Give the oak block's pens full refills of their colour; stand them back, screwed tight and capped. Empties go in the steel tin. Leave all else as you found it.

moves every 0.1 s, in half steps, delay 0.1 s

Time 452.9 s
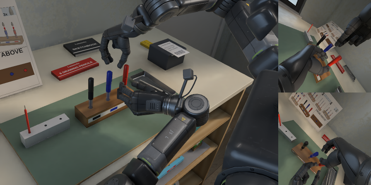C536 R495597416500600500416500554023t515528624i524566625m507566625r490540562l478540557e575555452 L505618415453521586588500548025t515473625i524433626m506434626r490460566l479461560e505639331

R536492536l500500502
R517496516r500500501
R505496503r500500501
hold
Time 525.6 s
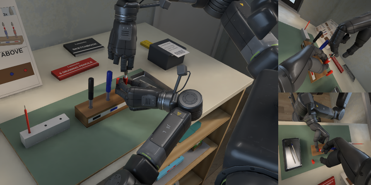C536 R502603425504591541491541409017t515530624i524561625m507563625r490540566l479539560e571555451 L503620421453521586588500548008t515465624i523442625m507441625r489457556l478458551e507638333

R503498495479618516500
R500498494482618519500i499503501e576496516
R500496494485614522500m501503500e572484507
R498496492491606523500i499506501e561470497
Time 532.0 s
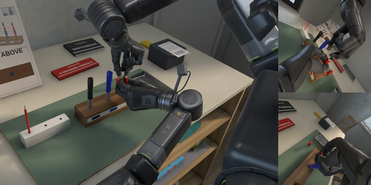C536 R499607419500600500558500581012t515533624i523560626m506560625r490540566l479539559e552532424 L503620421453521586588500548009t514465624i523442625m506441625r489457556l478458551e507638333

Rm500499500
hold
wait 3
R500488498t500499500i501502500m501502500
R501476498i502502500
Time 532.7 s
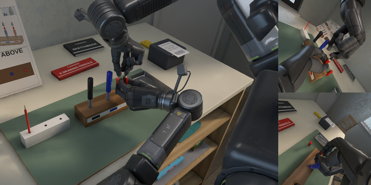C536 R499607419500600500558500581011t515533624i522560626m506560625r490540566l479539559e552532424 L503620421453521586588500548009t514465624i523442625m506441625r489457556l478458551e507638333

R504470501i501502500
R510474506
R513488511
R516498515
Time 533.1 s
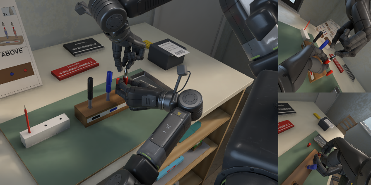C536 R500603419500600500558500581014t514532624i524562626m507562625r490540566l479539559e555531425 L503620421453521586588500548009t514465624i523442625m506441625r489457556l478458551e507638333

R511502510
hold
hold
hold
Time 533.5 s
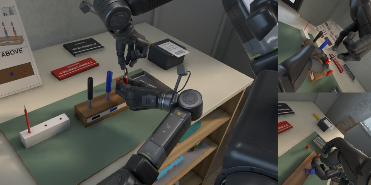C536 R502603422500600500558500581014t514532624i524562626m507562625r490540566l479539559e557531426 L503620422453521586588500548009t514465624i523442625m506441625r489457556l478458551e507638333

hold
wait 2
Rt501497500i500502500m500502500 Lt503481493m499508496
R501500498
R500514502
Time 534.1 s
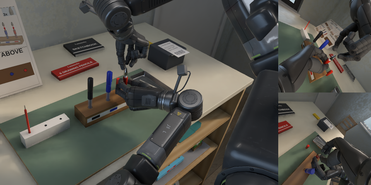C536 R502603422500600500558500581015t515532624i524562625m507562625r490540566l479539559e557531426 L503620421453521586588500548009t514465625i523442625m506441625r489457556l478458551e507638333

R499530504
R501534504e488512503
R502528500
R501514496
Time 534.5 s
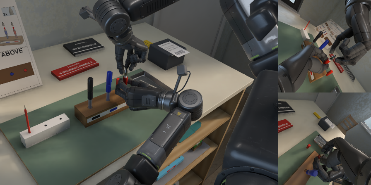C536 R502608423500600500558500581019t515529624i524564626m507563625r490540566l479539559e555533427 L503620422453521586588500548008t515465624i523442625m506441625r489457556l478458551e507638333

hold
R500498498
hold
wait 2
Lt501481493m500508497
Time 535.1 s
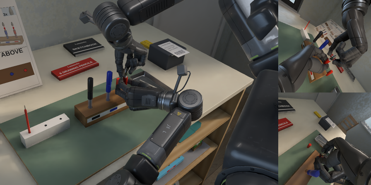C536 R502610423500600500558500581019t515529624i524564626m507563625r490540566l479539559e555533427 L503620422453521586588500548008t515465624i523442625m506441625r489457556l478458551e507638333

R501496498
hold
hold
hold
Rt500506500i500495500m500495500
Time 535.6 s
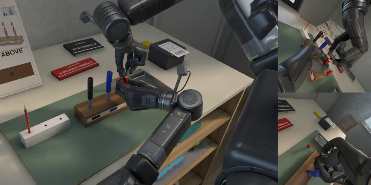C536 R502610423500600500558500581019t515529624i524564626m507563625r490540566l479539559e555533427 L503620421453521586588500548009t514465624i523442625m506441625r489457556l478458551e507638333

hold
Ri500494500m500495500
Rt500505500i500494500m500495500
Rt500504500i500494500m500495500
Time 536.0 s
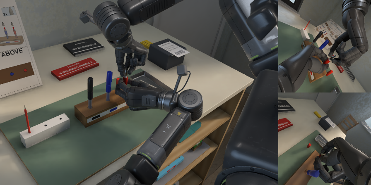C536 R502610423500600500558500581008t515535624i524558626m507558625r490540566l479539559e555533427 L503620421453521586588500548009t514465624i523442625m506441625r489457556l478458551e507638333

Rt500503500i500494500m500497500
Rt500503499i500498499m500498499
Rt500508497i499497498m499497498r500500499l500500499
Rt501512496i498497498m499495497r500500497l500500497
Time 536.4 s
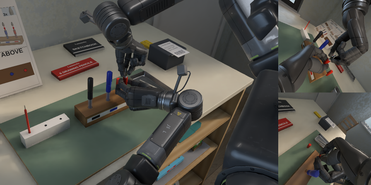C536 R502610423500600500558500581004t515536625i524554626m507556626r490540566l479539559e555533427 L503620421453521586588500548009t514465624i523442625m506441625r489457556l478458551e507638333

Rt500509497i499498499m500496498l501500497
R500496498t500507498i499497499m500496498r500500497
R500494498r500500497l501501498
R501492498l500500498
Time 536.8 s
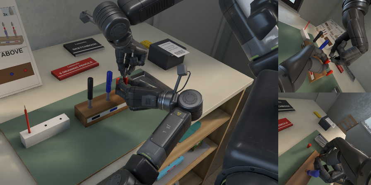C536 R502610423500600500558500581003t516537624i524554625m506556625r490540562l479539556e555533427 L503620422453521586588500548009t514465624i523442625m506441625r489457556l478458551e507638333

R501490496r500500497l500500498
Rr500500497l500500498
hold
hold
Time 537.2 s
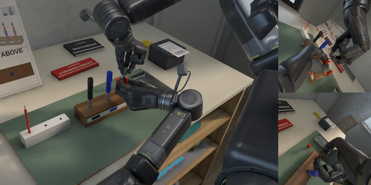C536 R502609423500600500558500581003t516537624i524554625m506556625r491540559l479540553e555533427 L503620421453521586588500548009t514465624i523442625m506441625r489457556l478458551e507638333

Rt499507498r499501499l500501499
hold
hold
Rr500501499l500501499
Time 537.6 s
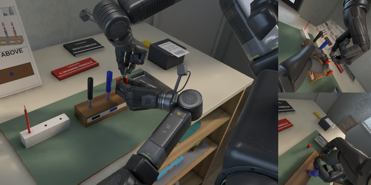C536 R502609423500600500558500581003t515537624i524554625m506556625r490541558l478541552e555533427 L503620422453521586588500548009t514465624i523442625m506441625r489457556l478458551e507638333

hold
hold
R501492498500486500500r500502499
R501486498500470500500
R501482498500460500500
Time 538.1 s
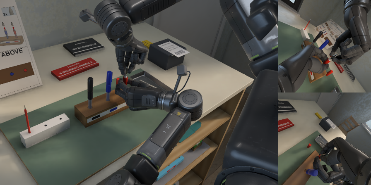C536 R502608423500600500550500587003t515537624i524554625m506556625r490543556l478542552e557532428 L503620421453521586588500548009t514465624i523442625m506441625r489457556l478458551e507638333

R501480498500456500500
R501480498502454500500
R500482498502452500500e534486512
R500482498500452500500e536488514
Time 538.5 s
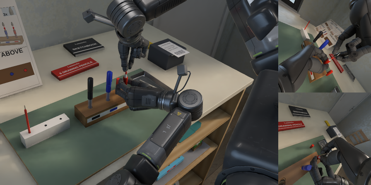C536 R502605423500600500524500597003t515537624i524554625m506556625r490543556l478542551e561530430 L503620422453521586588500548009t514465624i523442625m506441625r489457556l478458551e507638333

R501480498500454500500
R501482498500460500500
R501486498500466500500
R501492496500480500500
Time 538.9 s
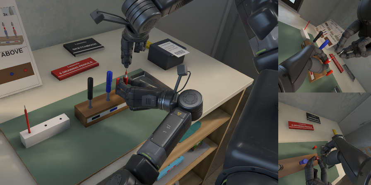C536 R502601423500600500493500600003t515537624i524554625m506556625r490543556l478542551e569529433 L503620422453521586588500548009t514465624i523442625m506441625r489457556l478458551e507638333

R501494496500492502500
hold
hold
hold
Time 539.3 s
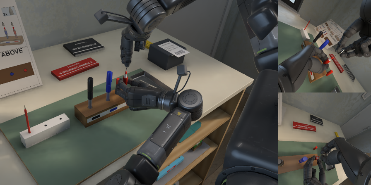C536 R502601423499600500487500599003t515537624i524554625m506556625r490543556l478542551e571529435 L503620421453521586588500548009t514465624i523442625m506441625r489457556l478458551e507638333

R496496501500484500500t499506498i500498499m500497498 Lt501491497i499505498m500504498
R490496502500464500500t499505498i500499499r500499501 Lt500501500i500501500m500501500
R487494505500440500500t499504499m500497499r500499502l501499501e541516531 Li500499500m500499500
R484494508500422500500m500497499l501499502e556526542 Lt500501500i500498500m500498500
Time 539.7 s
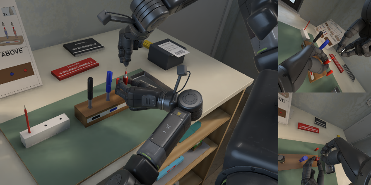C536 R501601423500600500471500596003t515537624i524554625m506557625r490542557l478542552e573530437 L503620421453521586588500548011t514467625i523441625m506441625r489457556l478458551e507638333

R480492511502412500500r500500502e562538548 Lt500501500i500497500m500497500
R478492512502408500500e560550551 Lt500502500i500497500m500497500
R476492512500406500500t500505498e555554548 Lt500506500i500494500m500494500r500501504l501502502
R477494514500406500500e544558543 Ll500501503
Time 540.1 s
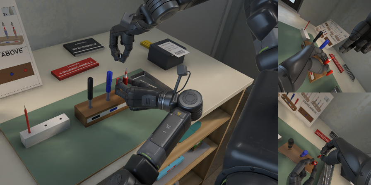C536 R497600426500600501421500561004t515537624i524554625m506557625r490542559l479541553e584537446 L503620422453521586588500548016t514469625i524438625m506437625r489457556l478458551e507638333

R475498515500408500500e530556536 Lt501504500m500497500r500502507l501502505
R473500515499410502500e510564532 Ll500500504
R471500516499412502500e490580533 Lr500499503l500500502
R471502517500412500500e471596532 Lr500500502l500500502
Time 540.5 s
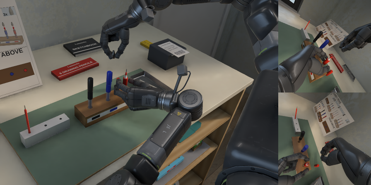C536 R491599429500600501400500500003t515537624i524555625m506557625r490542559l479541553e590548453 L503620422453521586588500548025t515474625i523434625m506433625r490459563l478460557e507638333

R473516517500414500500e453592520 Lr500500502
R475536515498418500500e444570508
R480564511500438500500 Ll501500501
R490588502500468502500 Lr500501501
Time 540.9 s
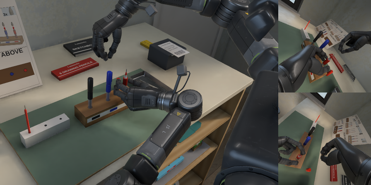C536 R486605433500600500416500446003t515537624i524555625m506557625r490542559l479541553e582565457 L503620422453521586588500548025t515474625i523434625m506433625r490459565l478460558e507639333

R500610498 Ll501500501
R501614498e506548507
R501600498e501538504 Ll500501501
R501578498e500530502
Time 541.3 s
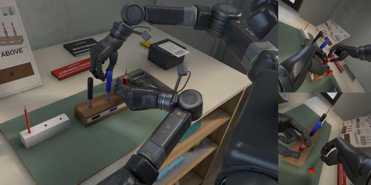C536 R485627434500600500421500439003t515537624i524555625m506557625r490542559l479541553e579575458 L503620422453521586588500548025t515474625i523434625m506433625r490460566l479460559e507638333

R500552498
R501530498t500504499i499499500m500496498
R501514498l500500501
hold
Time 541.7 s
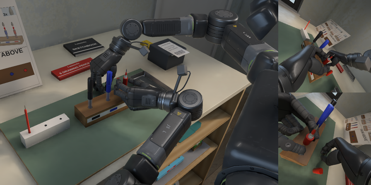C536 R485637434500600500421500439004t515537624i524555625m506557625r490542559l479541554e579580459 L503620422453521586588500548025t515474625i523434625m506433625r490460566l478461560e507638333

hold
hold
Rt500503499i500499500m500498499
Rt500501500m500499500
Rt500499500i500501500m500501500
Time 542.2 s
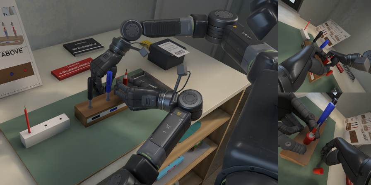C536 R485637434500600500421500439004t515537624i523555625m506556625r490542559l478541554e579580459 L503620422453521586588500548025t515474625i523434625m506433625r490460566l478461560e507638333

Rt500499500i500502500m500501500
Rt500498500i500503500m500502500
Rt500497500i500503500m500503500
R501486498t500496500i500504500m500504500
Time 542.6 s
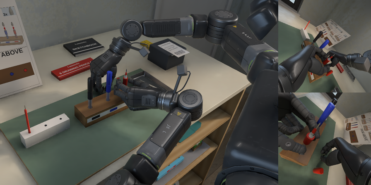C536 R485637434500600500421500439008t515535624i524557626m506558625r490542559l478541554e579580459 L503620422453521586588500548025t515474625i523434625m506433625r490460566l478461560e507638333

R501476498t500498500i500504500r500500502l500500502
R500466498500502500500t500499500r500499504
R501464498i500502500r500499504
R501454498r500498503l500500502
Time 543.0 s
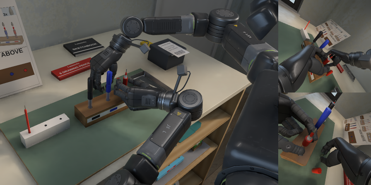C536 R485634434500600500420500440015t515532624i524561625m507562625r490542561l478541556e579579459 L503620422453521586588500548025t515474625i523434625m506433625r490460566l478461560e507638333

R501448496r500499503
R501452496
R499464496l500499501e500482498
R500480498l501498502
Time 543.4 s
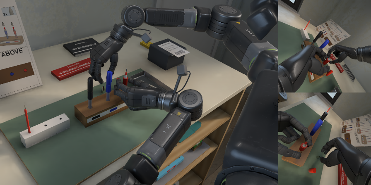C536 R485625434499600500420500440015t515532624i524562625m507562625r490540565l478541558e580576458 L503620422453521586588500548025t515474625i523434625m506433625r490460566l478461560e507638333

Rl500499501
Rl501500501
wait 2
Rt500498500i500502500
Rt499489502i499513503m499493494
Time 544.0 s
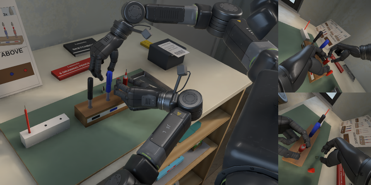C536 R485622434500600500420500440015t515532624i524562625m507562625r490540566l479540559e579574458 L503620422453521586588500548025t515474625i523434625m506433625r490460566l478461560e507638333

Rt499474502i496528502m499482476
Rt500465500i493536499m499482460
Rt501467497i494530496m501490463
Ri495517496m501500475
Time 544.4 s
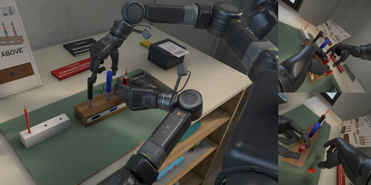C536 R485622434500600500420500440051t515502626i519595627m506543593r490540566l479540559e579574458 L503620422453521586588500548025t515474625i523434625m506433625r490460566l478461560e507638333

Rm501501488
Rm500500494
hold
R501486498t500505501i500495501
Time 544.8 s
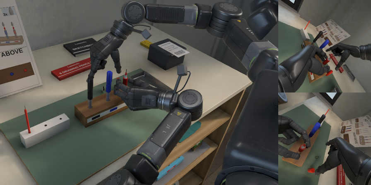C536 R485622434500600500420500440070t515488623i515604624m506544575r490540566l479540559e579574458 L503620422453521586588500548025t515474625i523434625m506433625r490460566l478461560e507638333

R501468498499498502500t500510501i500490501
R500440498497496505500t500513501i500488501
R500416498497494505500t500513500
R512406489497492505500t500512500i500491499e510470498
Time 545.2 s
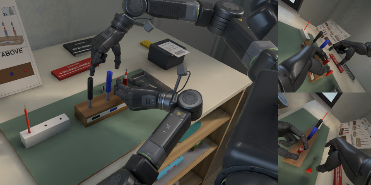C536 R485612434497600498422497438050t515502625i515591626m506543575r490540566l479540559e580571458 L503620422453521586588500548025t515474625i523434625m506433625r490460566l478461560e507638333

R536418472497492505500t500512500i500490500e525472502
R558448461497492503500t500513500i500490500e547484507
R570480451498494500500t500511500i500488500e556496509
R565500455498496500500t500509500i500489500
